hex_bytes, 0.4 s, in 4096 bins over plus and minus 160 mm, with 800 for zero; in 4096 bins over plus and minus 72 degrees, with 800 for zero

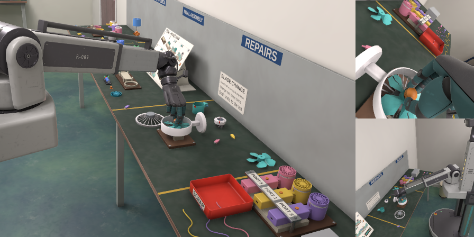R 41 628 1271, -1 100 -1, 43 0 -90, 15, tips 15 32 121, 24 62 123, 6 62 123, -7 29 64, -17 31 57. Base. Camera 712, 3 44 90, 100 -7 0

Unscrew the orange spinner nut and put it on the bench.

7FA7FB7FF7F980236DFE47F67D981A7FE82280B80481880E800800800800800800800800800
